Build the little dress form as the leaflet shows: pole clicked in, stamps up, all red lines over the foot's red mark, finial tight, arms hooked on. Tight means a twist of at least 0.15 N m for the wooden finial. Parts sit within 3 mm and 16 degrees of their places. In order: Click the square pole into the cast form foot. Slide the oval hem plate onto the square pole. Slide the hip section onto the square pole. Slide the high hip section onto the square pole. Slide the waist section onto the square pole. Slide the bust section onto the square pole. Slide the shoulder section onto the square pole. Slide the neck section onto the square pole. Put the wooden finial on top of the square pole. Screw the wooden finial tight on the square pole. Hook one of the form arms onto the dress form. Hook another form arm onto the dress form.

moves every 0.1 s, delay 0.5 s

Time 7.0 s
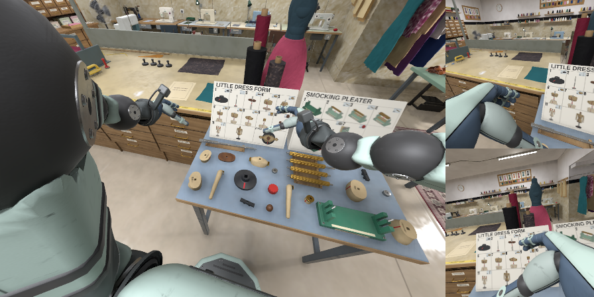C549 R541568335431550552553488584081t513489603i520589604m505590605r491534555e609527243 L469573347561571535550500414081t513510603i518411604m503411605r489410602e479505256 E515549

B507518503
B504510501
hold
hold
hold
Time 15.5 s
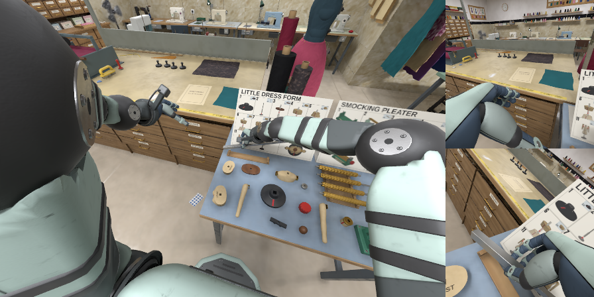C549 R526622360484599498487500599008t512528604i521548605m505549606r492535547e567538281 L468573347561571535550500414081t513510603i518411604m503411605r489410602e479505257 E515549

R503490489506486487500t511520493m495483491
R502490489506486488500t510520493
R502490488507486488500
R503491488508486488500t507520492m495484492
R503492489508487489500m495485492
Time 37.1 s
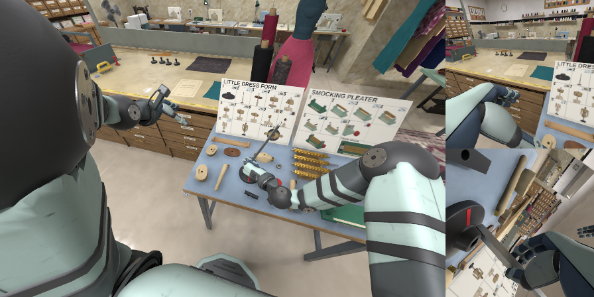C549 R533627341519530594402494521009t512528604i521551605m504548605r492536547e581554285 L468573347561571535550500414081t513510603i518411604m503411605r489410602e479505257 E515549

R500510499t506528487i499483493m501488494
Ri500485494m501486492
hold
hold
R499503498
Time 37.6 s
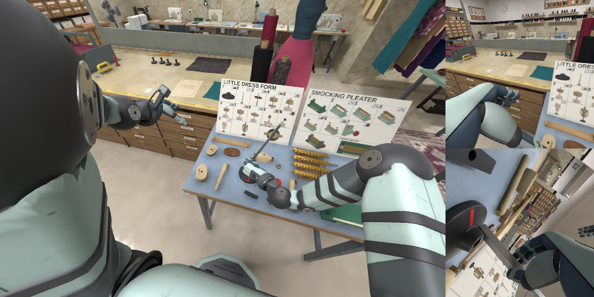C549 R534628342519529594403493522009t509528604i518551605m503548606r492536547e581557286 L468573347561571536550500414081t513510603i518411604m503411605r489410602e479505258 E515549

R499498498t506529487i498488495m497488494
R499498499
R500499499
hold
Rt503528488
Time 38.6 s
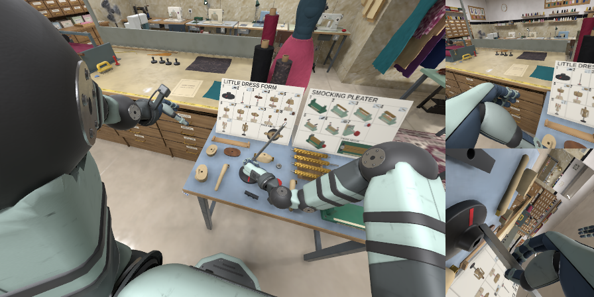C549 R534628341519530593402494521009t512526604i520550605m507547605r492536547e581555285 L468573347561571535550500414081t513510603i518411604m503411605r489410602e479505257 E515549

R500511498
R499512499t506529487m497489494
R499513499
R499512499
Rt507533485i498486495m501488494
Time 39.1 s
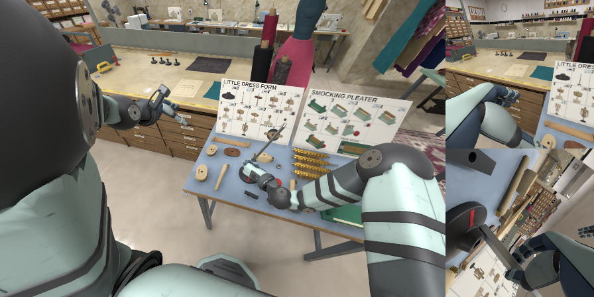C549 R534628341519530594403494522010t510526604i519550604m507547605r492536547e581556286 L468573347561571536550500414081t513510603i518411604m503411605r489410602e479505257 E515549

Rt507535483i498485494m502488493
Rt507535482m501487493
Rt507534483m499488493
R498507498t507533485i500487495
R499502498
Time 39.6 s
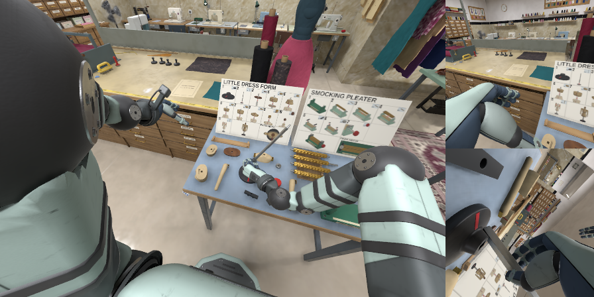C549 R534630342519529594403493522009t509525604i519549604m502545604r492536547e581559287 L469573347561571535550500414081t513510603i518411604m503411605r489410602e479505258 E515549

R499498498t507532485m501489494
R499498498
Rt505531486m503490495
hold
hold
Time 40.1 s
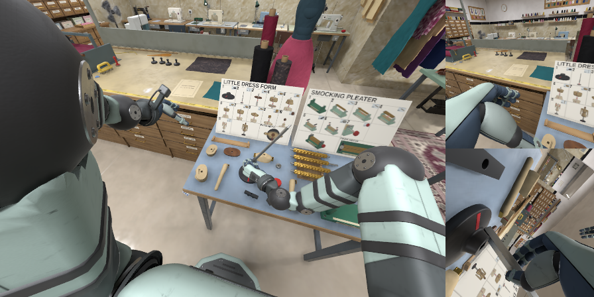C549 R534630342519529594403493522009t509526604i518549604m503545604r492536547e581559287 L468573347561571536550500414081t513510603i518411604m503411605r489410602e479505258 E515549

R500498499t502529488i498487495m499490495
R500495499t501527488i498488495m498491495
R500492499t500526489i498489495
R500491499t500524490i498489496m498491495
R500491498
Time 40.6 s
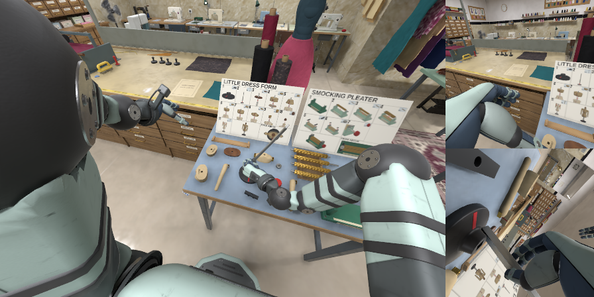C549 R534629341519530594403494521009t512526605i520550605m506545604r492536547e581557286 L468573347561571535550500414081t513510603i518411604m503411605r489410602e479505257 E515549

R500491498t501525489m498489494
R500491499
R500491499
hold
hold
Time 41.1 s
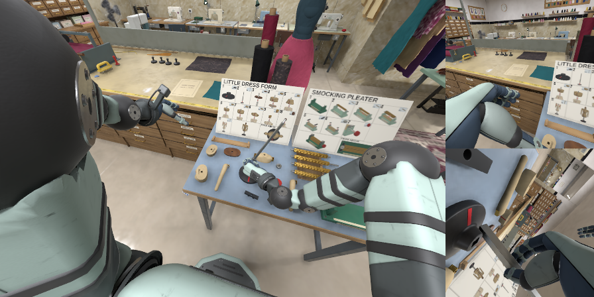C549 R534627341519530593402494521009t513526604i520550605m507547604r492536547e581553284 L468573347561571535550500414081t513510603i518411604m503411605r489410602e479505257 E515549

R500499499
Rt503524490m497487493
hold
R500500499501500499500
R500499499501500498500
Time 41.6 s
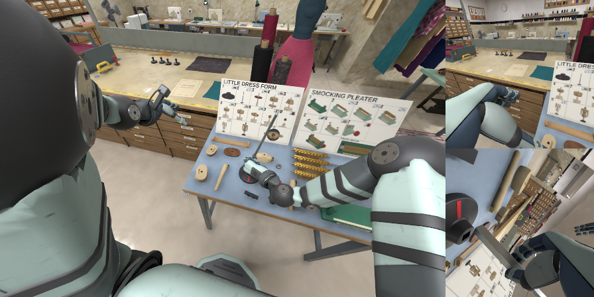C549 R534623341519530593402494521009t511527604i520549605m507548605r492536547e580549283 L468573347561571535550500414081t513510603i518411604m503411605r489410602e479505257 E515549

R501499499501500497500t504525489i498488495m499486492
R501499499501500497500
R501500499501501497500
R501499499501501496500
R501499499501500496500t504526489m500486492
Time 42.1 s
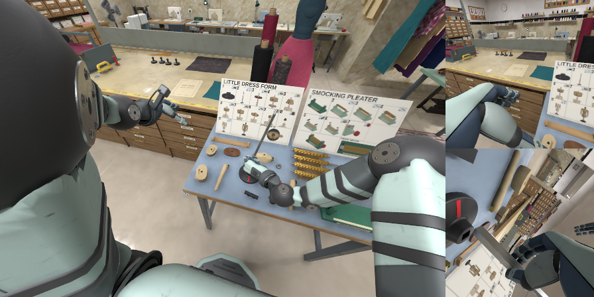C549 R534623341519530594402495521009t511527604i520549605m505548605r492536547e580549283 L468573347561571535550500414081t513510603i518411604m503411605r489410602e479505257 E515549

R502499498501500497500
R502499498501500497500
R501499499t504527488i497487494m502486492
R501500499501500498500t504528487m502486492
hold
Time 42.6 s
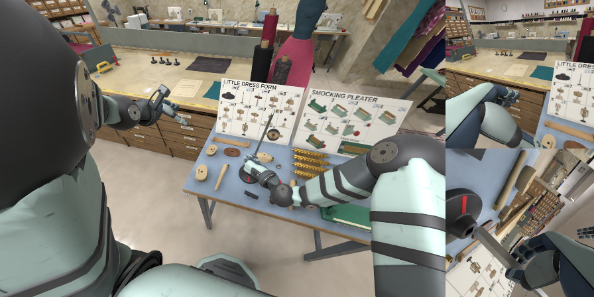C549 R534623341521527594402500522009t511527604i520549605m504548605r492536547e579548283 L468573347561571535550500414081t513510603i518411604m503411605r489410602e479505257 E515549

R500499499501501499500
R500499499
R500499498500500500500
Rt503528488i498489496m496485492
R500499499
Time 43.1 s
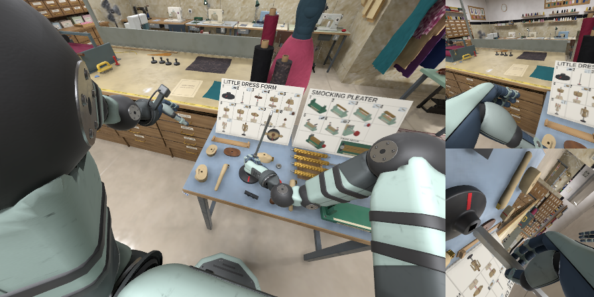C549 R535622341522525594403504522008t511527604i519549605m505547604r492536547e578548283 L468573347561571535550500414081t513510603i518411604m503411605r489410602e479505257 E515549

hold
hold
R499500499
R498500500
R498500500
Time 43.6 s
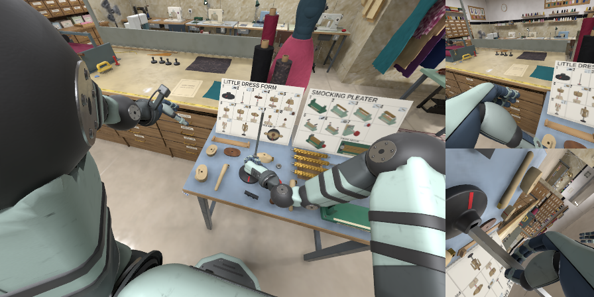C549 R535622341523524594403505523008t512527604i519548604m507548604r492536547e578548283 L468573347561571535550500414081t513510603i518411604m503411605r489410602e479505257 E515549

R498500500t502527489
hold
R498499500
R498499500
R498499500t502526489i499489495m501487492
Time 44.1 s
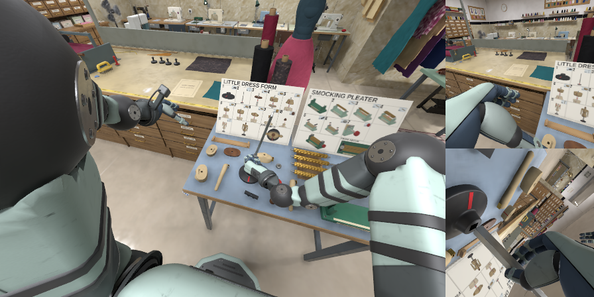C549 R535622341523524594403505523008t512527604i518549605m504547604r492536547e578548284 L468573347561571535550500414081t513510603i518411604m503411605r489410602e479505257 E515549

hold
R499500499t501525490i499490496m502487493
Rt501527488i499488495
Rt501529486i499487494m503487492
Rt500527488i499488495m504487493
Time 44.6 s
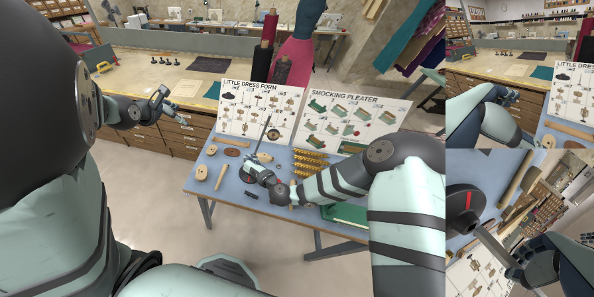C549 R534623342523524594403505523008t512527605i518549605m503547604r492536547e577548284 L468573347561571535550500414081t513510603i518411604m503411605r489410602e479505257 E515549

R501499498t499524490i499490496m502488493
R501499497t499522491i499492497m500489494
R502499496t500521492i499493497m502489494
R502499496t499520493
R502499496t499518493m501489494
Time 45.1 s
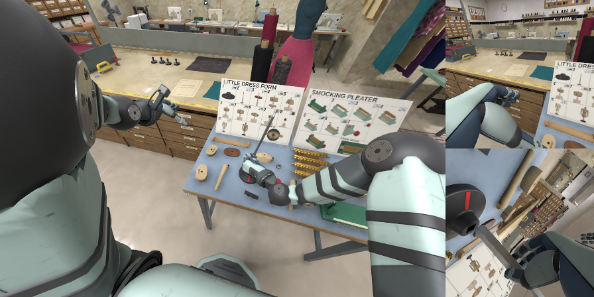C549 R534623342523524594403505523008t512527605i519549605m502546604r492536547e577548284 L468573347561571535550500414081t513510603i518411604m503411605r489410602e479505257 E515549

R501499496i499494498
R501499496t499518494
R502499496t499517494m499490495
hold
Ri500496499m499490495
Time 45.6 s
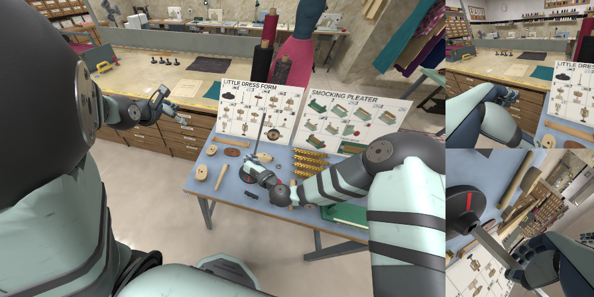C549 R534623341523524594403505523009t511526605i519548604m502547604r492536547e578548284 L468573347561571535550500414081t513510603i518411604m503411605r489410602e479505257 E515549

hold
hold
R499499500t501517494
R498499500
R497499500
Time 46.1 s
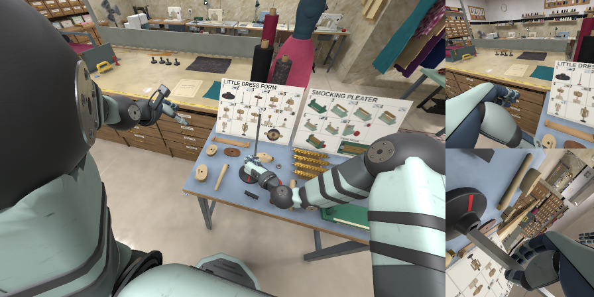C549 R535622340523524594403505523009t510526604i519548604m504548604r492536547e578548284 L468573347561571535550500414081t513510603i518411604m503411605r489410602e479505257 E515549

R497500500
R498500501
R498500500
R497499500
R497499500
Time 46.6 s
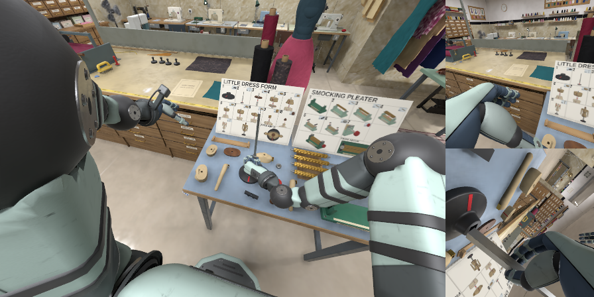C549 R535622340523524594403505523009t510526604i519548605m505548604r492536547e578548284 L468573347561571535550500414081t513510603i518411604m503411605r489410602e479505257 E515549

hold
hold
hold
hold
R500500499501502500500
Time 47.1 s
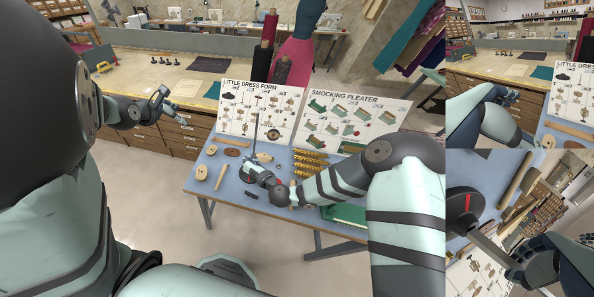C549 R533623341523524594403505523009t510526604i519548605m505548604r492536547e577548284 L468573347561571535550500414081t513510603i518411604m503411605r489410602e479505257 E515549

R499500499501503501500
R499500498501503501500t502517495m500489494
R499500498501503501500e494501503
R500500498501503500500
R500500499501502500500
R500501499
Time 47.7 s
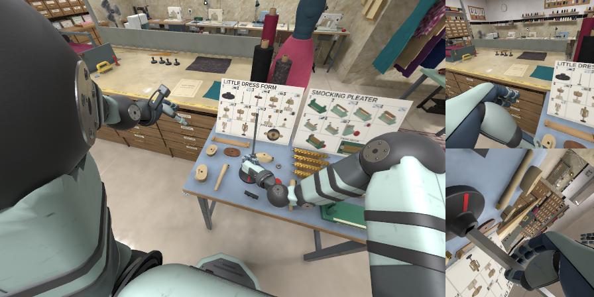C549 R533623342525523594403505524009t510526604i519548605m505548604r492536547e576548284 L468573347561571535550500414081t513510603i518411604m503411605r489410602e479505257 E515549

R500502498500500501500
R501502498
R501503498501500501500
hold
R501502498501500501500
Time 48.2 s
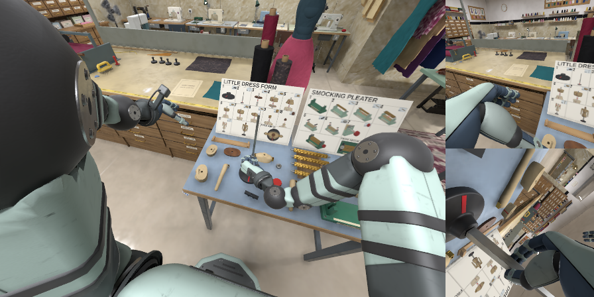C549 R533623341529523593404503529009t512526605i520548605m507547604r492536547e574550285 L468573347561571535550500414081t513510603i518411604m503411605r489410602e479505257 E515549

R501502498
R501502498501500501500
R501501498501500502500
R501501498501500502500
R501501498
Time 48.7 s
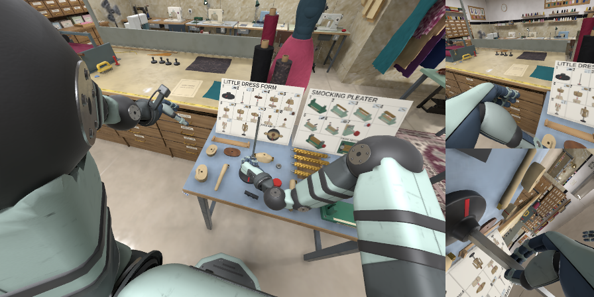C549 R533624341528522593404501529009t512526605i520548605m507547604r492536547e574552286 L468573347561571535550500414081t513510603i518411604m503411605r489410602e479505257 E515549

R502501498501500501500
R502502498501500502500
hold
hold
R500499498501500500500
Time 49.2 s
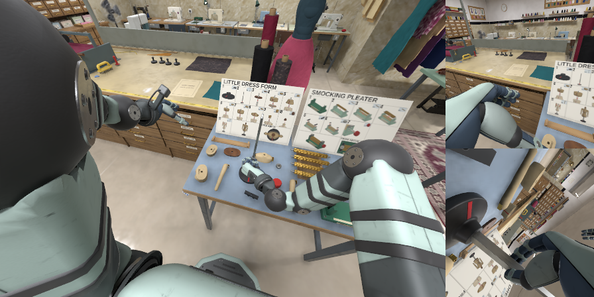C549 R534626341528522594404499529009t512526605i520548605m507547604r492536547e574555287 L468573347561571535550500414081t513510603i518411604m503411605r489410602e479505257 E515549

hold
hold
hold
R500502499t503525490i499493497m497485492
R500506499t503528487i498491496m497484490
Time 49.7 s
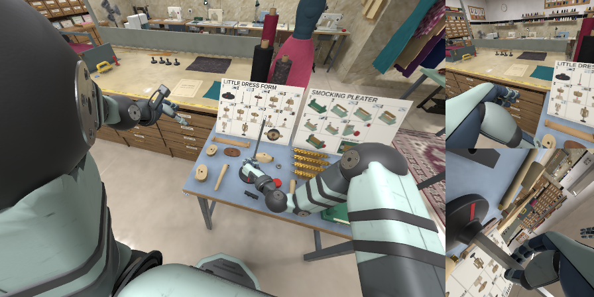C549 R534626341527522594404496529009t512526605i520548605m507547604r492536547e575558288 L468573347561571535550500414081t513510603i518411604m503411605r489410602e479505257 E515549

R500509498t503530487i498490496m497483490
R500509498t504530486
R500508499t504531485i498489495m499481489
R500509498t504531486i499490496m498482489
R500509498t505529487m498482490
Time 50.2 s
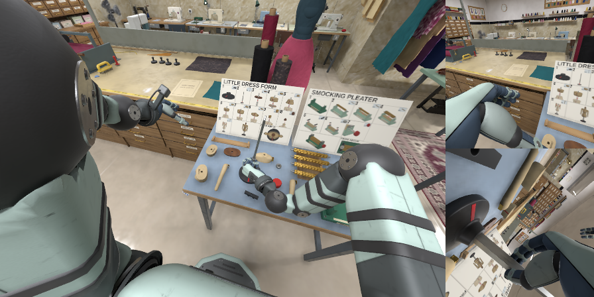C549 R534627341527521594404496529009t512526605i520547604m506547604r492536547e575559288 L468573347561571535550500414081t513510603i518411604m503411605r489410602e479505257 E515549

hold
R501507499t508527488i498492497m499483490
R501507498t509526489i498493497
Rt508526489i498492496m499489495
Rt508526490
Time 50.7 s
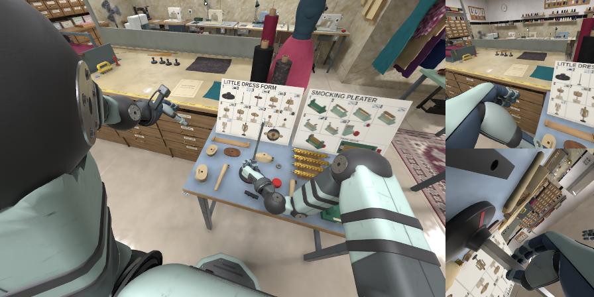C549 R534631341527520594404496528008t508527604i519547604m505548604r492536547e574564290 L468573347561571536550500414081t513510603i518411604m503411605r489410602e479505258 E515549

Ri499492497
Rt508527489m500488494
Ri498491497
R501503499e495498501 L500500500
R501499499t508525490
R501497499t508524491i499492496
